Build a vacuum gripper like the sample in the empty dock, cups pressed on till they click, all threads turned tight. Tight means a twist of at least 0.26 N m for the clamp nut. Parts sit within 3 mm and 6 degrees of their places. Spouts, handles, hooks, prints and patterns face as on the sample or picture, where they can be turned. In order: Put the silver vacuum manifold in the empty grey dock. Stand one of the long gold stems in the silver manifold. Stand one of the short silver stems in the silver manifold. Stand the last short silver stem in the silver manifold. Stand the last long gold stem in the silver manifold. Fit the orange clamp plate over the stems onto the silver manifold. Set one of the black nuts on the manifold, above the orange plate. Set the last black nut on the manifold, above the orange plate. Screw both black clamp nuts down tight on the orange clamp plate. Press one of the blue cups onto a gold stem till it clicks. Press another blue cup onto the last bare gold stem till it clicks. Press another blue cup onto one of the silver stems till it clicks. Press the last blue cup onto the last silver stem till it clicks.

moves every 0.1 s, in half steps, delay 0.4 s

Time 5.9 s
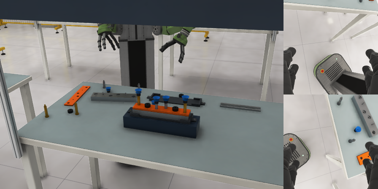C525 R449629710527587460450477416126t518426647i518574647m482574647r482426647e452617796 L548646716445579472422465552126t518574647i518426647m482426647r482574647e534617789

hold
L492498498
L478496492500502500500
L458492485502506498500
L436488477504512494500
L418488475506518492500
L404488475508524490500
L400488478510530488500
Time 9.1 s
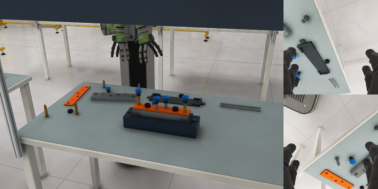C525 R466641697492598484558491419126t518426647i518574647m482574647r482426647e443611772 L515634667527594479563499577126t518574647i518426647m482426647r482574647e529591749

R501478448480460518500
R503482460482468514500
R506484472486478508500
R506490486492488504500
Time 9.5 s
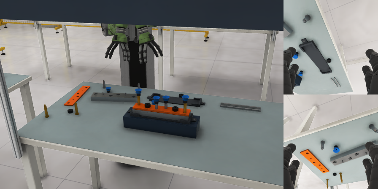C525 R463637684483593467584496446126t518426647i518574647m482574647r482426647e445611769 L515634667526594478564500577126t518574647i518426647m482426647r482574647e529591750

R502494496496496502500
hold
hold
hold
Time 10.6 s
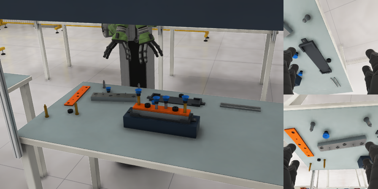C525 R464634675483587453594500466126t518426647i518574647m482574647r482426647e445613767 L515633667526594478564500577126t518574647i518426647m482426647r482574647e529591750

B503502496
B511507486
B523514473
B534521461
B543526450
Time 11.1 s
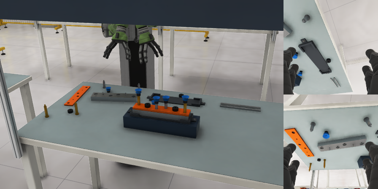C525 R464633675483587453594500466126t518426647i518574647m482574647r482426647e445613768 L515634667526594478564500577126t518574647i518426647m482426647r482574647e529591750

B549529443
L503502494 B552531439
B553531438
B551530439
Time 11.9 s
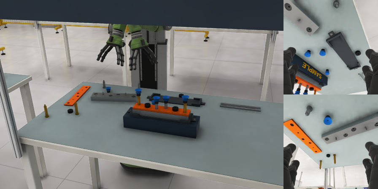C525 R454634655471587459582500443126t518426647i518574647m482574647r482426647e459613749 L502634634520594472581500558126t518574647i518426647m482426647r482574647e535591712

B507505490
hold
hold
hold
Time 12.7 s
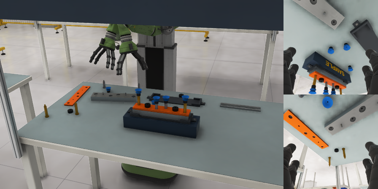C525 R444633646465587464572500431126t518426647i518574647m482574647r482426647e464613737 L488633618515594469590500545126t518574647i518426647m482426647r482574647e534591688

hold
hold
R493500503500498500500t500503500i500497500m500497500r500503500 L498500505500508500500t500497500i500503500m500503500r500497500
R483502497502494499500t500508500i500492500m500492500r500508500 L493506503503518501500t500492500i500509500m500509500r500491500
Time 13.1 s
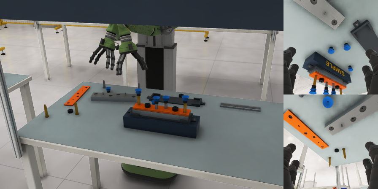C525 R444634645466587464572500431126t518426647i518574647m482574647r482426647e464613737 L488634617515594469589500545126t518574647i518426647m482426647r482574647e533591687

R472504491502488499500t500512500i500488500m500488500r500512500 L489512505505530502500t500488500i500512500m500512500r500488500
R459506488501484497500t500510500i500489500m500489500r500511500 L485518507505540502500t500489500i500511500m500511500r500489500
R448510486503478497500t500508500i500489500m500489500r500511500 L483522510507550501500t500492500i500511500m500511500r500489500
R437512487504474498500t500506500i500489500m500489500r500511500 L479522512510556502500t500494500i500511500m500511500r500489500
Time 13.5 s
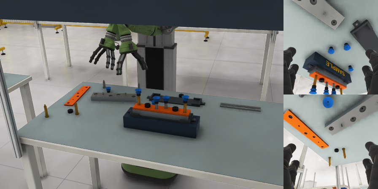C525 R444633645466587464573500431126t518427647i518573647m482573647r482427647e464613737 L488633617515594469590500543126t518573647i518427647m482427647r482573647e534592688

R432516485504474498500t500505500i500489500m500489500r500511500 L477522513510560502500t500495500i500511500m500511500r500489500
R429518484504474498500t500506500i500489500m500489500r500511500 L479524512509560500500t500495500i500511500m500511500r500489500
R435518483504474498500t500507500i500489500m500489500r500511500 L479526512508558499500t500493500i500510500m500510500r500490500
R443518486504478498500t500508500i500489500m500489500r500511500 L476526511509558496500t500492500i500504500m500504500r500496500
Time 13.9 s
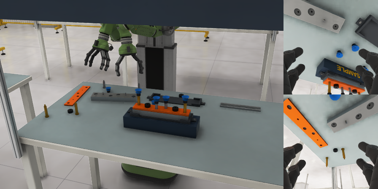C525 R435635642472588462581500441103t518440647i518559647m482559647r482441647e463614735 L484637619505595471599499515103t518560647i518441647m482441647r482559647e536594689

R456516491502484499500t500508500i500489500m500489500r500511500 L476524511509560496500t500491500i500504500m500504500r500496500
R469510494502488499500t500509500i500488500m500488500r500512500e492502493 L476524511509560496500t500502500i500502500m500502500r500498500e489488485
R480504496500492500500t500509500i500488500m500488500r500512500e489498485 L479526512506560495500t500495500i500516498m500516498r500484498
R490502498500494500500t500509500i500487500m500487500r500513500e491498491 L479526512506558495500t500500499i500501500m500501500r500499500
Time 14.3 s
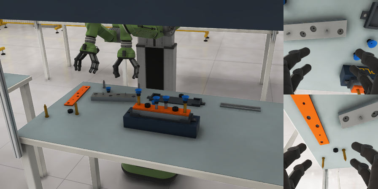C525 R421639638481590460591500458082t518448647i518546647m482546647r482454647e459613729 L479643621494597478596500472083t518553647i518454647m482454647r482546647e537595689

R496500502t500511500i500494500m500494500r500506500e495500494 L477526513506558493500t500495500
R501500502501500502500t500512499i500494499m500494499r500506499e498500496 L476526511506560493500t500497500
Rt500513500e498500496 L476528511505560491500
Rt500507498i500486496m500486496r500514496 L476528511503558492500
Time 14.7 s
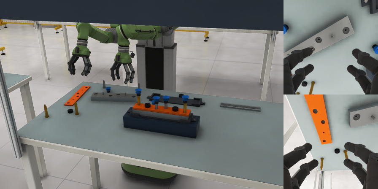C525 R413642636487590460594499467058t518459647i518532647m482532647r482468647e456613725 L473649623490599488574499433072t518548647i518460647m482460647r482540647e534593686

Rt500501500i500499500m500499500r500501500 L476528511501558493500
Rt500504499i500497499m500497499r500503499 L477526513501556493500
Rt500502501i500506502m500506502r500494502 L481522511501546493500
L486516508499536494500
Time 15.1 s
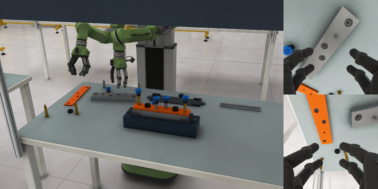C525 R412643636487591460595500468035t518473647i518524646m482524646r482476646e455613725 L468655626493600497538500408068t518543647i518459647m482459647r482541647e528591681

L492510506498524496500
L497504503499514498500
L502502504
hold
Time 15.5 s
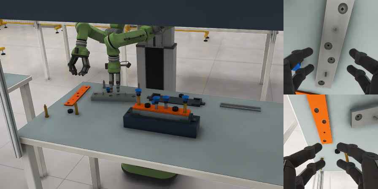C525 R412643636486591460595500468026t518478646i518520645m482520645r482480645e455613725 L463661628498600500499500400068t518542647i518458647m482458647r482542647e522589678

hold
hold
hold
hold
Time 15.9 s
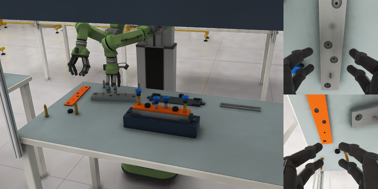C525 R412643636486591460595500468030t518477647i518523647m482523647r482477647e455613725 L461663629501600500486500401068t518542647i518458647m482458647r482542647e520589678

R503496501
hold
hold
R503498501
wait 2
L502512499
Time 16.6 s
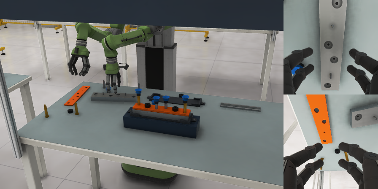C525 R412642636486591460595500468030t518477647i518523647m482523647r482477647e455613725 L461663629500600500487500401068t518542647i518458647m482458647r482542647e520589678

L501528497501500502500
L502544499
L502550499
L503544501
L503528501
L503514503
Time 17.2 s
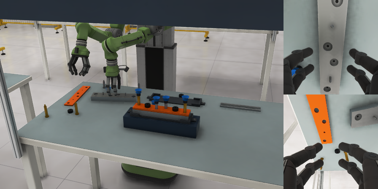C525 R412642636486591460595500468030t518477647i518523647m482523647r482477647e455613725 L461667628500600500487500401068t518542647i518458647m482458647r482542647e519590677

hold
R503498501
hold
hold
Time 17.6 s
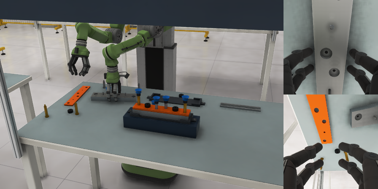C525 R412642636486591460595500468030t518477647i518523647m482523647r482477647e455613725 L461676628500600500487500401068t518542647i518458647m482458647r482542647e519593676

hold
Lt500495500i500505500m500505500r500495500
hold
L503498501t500495500i500505500m500505500r500495500
Lt500495500i500505500m500505500r500495500
Lt500495500i500505500m500505500r500495500
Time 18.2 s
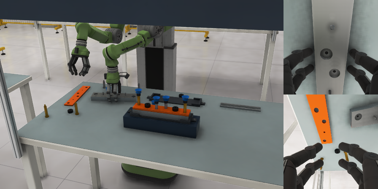C525 R412643636487591460595500468030t518477647i518523647m482523647r482477647e455613725 L461676628500600500487500401068t518542647i518458647m482458647r482542647e519593677

Lt500495500i500505500m500505500r500495500
Lt500500499i500501500m500501500r500499500
Lt500487497i500519496m500519496r500481496
Lt500474492i500537487m500537487r500464487
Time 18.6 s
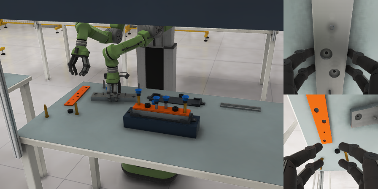C525 R412642636486591460595500468030t518477647i518523647m482523647r482477647e455613725 L461676628500600500487500401055t518535647i518464647m482464647r482536647e519593677

Lt500464486i500549477m500549477r500452477
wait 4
L503494501
hold
hold
R504498494 L503482501
R505498482 L503468501
R508500465498500501500 L504446498498502501500
R510502454 L512426497
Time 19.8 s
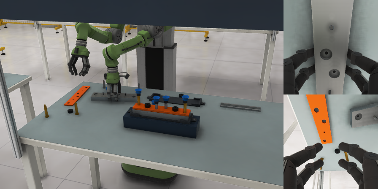C525 R412643636487591460595500468030t518477647i518523647m482523647r482477647e455613725 L461676628500600500487500401049t518532646i518467646m482467646r482532646e519593676

R511500438e494498476 L532434492500504500500e521476503
R513502426496500502500 L551452488500506500500
R513506417 L576474483500508500500
R513510413496500500500 L590482477500510500500
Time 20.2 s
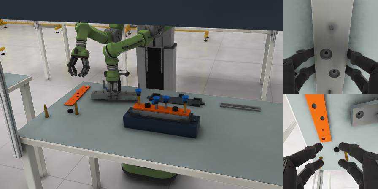C525 R413643631486590460595500468030t518477647i518523647m482523647r482477647e454613722 L462671628500600500486500401049t518532646i518467646m482467646r482532646e520592677

R515512412 L601490476500512500500
R515514416496500502500e493490461 L603492475500514500500e548498509
R513514426496500502500e494478443 L599496477500512500500e543496507
R509516437496500502500e493476446 L592498480499510498500e535498504
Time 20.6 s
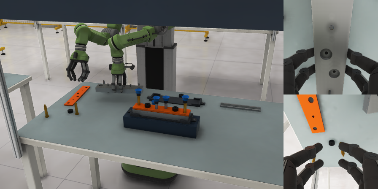C525 R414644616486590459595500468030t518477647i518523647m482523647r482477647e452610711 L472662625500600500482500402049t518532646i518467646m482467646r482532646e527590680

R505516454e494480459 L574498484499508498500e525500502
R502520471e496490471 L557500490499508498500e517500499
R500514485e496494482 L536496492e509498496
R498510495e499496492 L521494497e504498494
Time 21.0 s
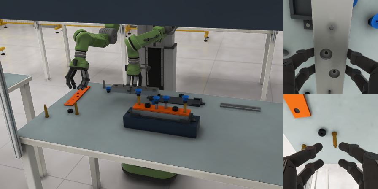C525 R417648598486589457595500468030t518477647i518523647m482523647r482477647e450606698 L493662620499600500473500404049t518532646i518467646m482467646r482532646e538591683

Re498498496 L509494500500502500500e499498494
Le498498495
hold
R502498504
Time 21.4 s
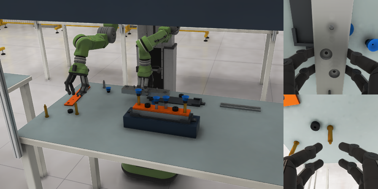C525 R418652589485589456595500468030t518477647i518523647m482523647r482477647e449603691 L506663616500600500468500405049t518532646i518467646m482467646r482532646e543591684

hold
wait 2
R500496504 L500492504
hold
hold
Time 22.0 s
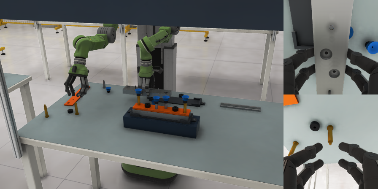C525 R417653589485588456595500468030t518477647i518523647m482523647r482477647e449603691 L507663616500600500467500406049t518532646i518467646m482467646r482532646e544591684

hold
R500506500 L514494502
R498516495 L530494504
R495528489e496494491 L553496506500498500500e519512513
R495538485e493488479 L573496506
R494536483e495488485 L594500508e531518525
R496530486e492484477 L604500508e531516525
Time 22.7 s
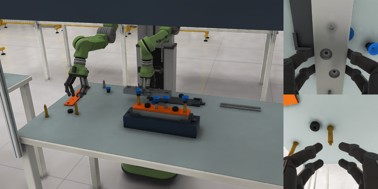C525 R417654589485588456595500468030t518477647i518523647m482523647r482477647e449603691 L509664616500600500467500406049t518532646i518467646m482467646r482532646e544591684

R496522491 L603502508
R498512495 L594500508
Re499494492 L573502506499498498500e514514511
R499500503 L551506506e508512503
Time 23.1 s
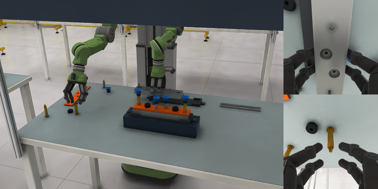C525 R416662585485588456595500468030t518477647i518523647m482523647r482477647e448601687 L525665617499600500468500405049t518532646i518467646m482467646r482532646e550594690

Re498492496 L526512504e503510497
L506518504e499506494
L499516503
L499510503
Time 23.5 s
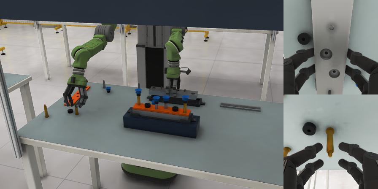C525 R415665583485588456595500468030t518477647i518523647m482523647r482477647e447599685 L544667618499600500469500405049t518532646i518467646m482467646r482532646e555597695

L499506503
L498506505
L500502504500500500500
hold
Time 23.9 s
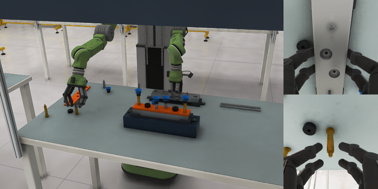C525 R415665583485588456595500468030t518477647i518523647m482523647r482477647e447599685 L546672618500600500469500405049t518532646i518467646m482467646r482532646e556599695

hold
Rt500503500i500497500m500497500r500503500 L499498503t500474492i500538485m500538485r500463486
Rt500505500i500495500m500495500r500505500 Lt500491498i500514497m500514497r500487497
Rt500505500i500495500m500495500r500505500 L500498504t500501500i500500501m500500501r500501500
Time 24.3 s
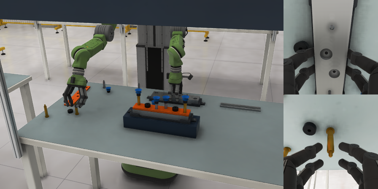C525 R415665583485588456595500468030t518477647i518523647m482523647r482477647e447599685 L546674618500600500468500405049t518532646i518467646m482467646r482532646e556600694

Rt500505500i500495500m500495500r500505500 Lt500501500i500499500m500499500r500501500
Rt500505500i500495500m500495500r500505500 Lt500501500i500498500m500498500r500501500
Rt500505500i500495500m500495500r500505500 Lt500501500i500498500m500498500r500501500
Rt500505500i500495500m500495500r500506500 Lt500504500i500494500m500495500r500505500
Rt500505500i500494500m500494500r500506500 Lt500508500i500493500m500493500r500508500
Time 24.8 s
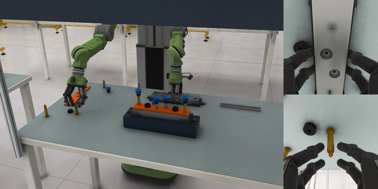C525 R415665583485588456595500468022t518482647i518519647m482519647r482481647e447599685 L546674618500600500468500405052t518534646i518466647m482466647r482534646e556600694

Rt500501500i500499500m500494500r500506500 Lt500506500r500506500
Rt500500499m500494499r500506499 Lt500503500m500497500r500503500
Rm500494500r500506500
Rt500506498i500492497m500496498r500504498
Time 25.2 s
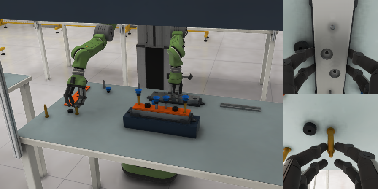C525 R415665583485588456595500468011t518487647i518514647m482514647r482486647e447599685 L546674618500600500469500405057t518537646i518463647m482463647r482537647e556600694

Rt500511496i500485494m500490494r500510494
Rt500515494i500479490m500483490r500517490
R502494504t500515494i500478490m500483491r500517491 L501496502
R502480504 L501486502
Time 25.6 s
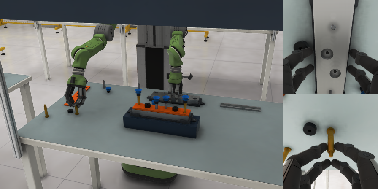C525 R415665583485588456595500468011t518487647i518514647m482507647r482493647e447599685 L546674618500600500469500405068t518542646i518458647m482458647r482542647e556600694

R503466503 L501474502
R519454509500498500500e508510512 L500456500500496500500
R540448519500492500500 L499444498501490502500
R569456532500488500500 L496442491501476508500
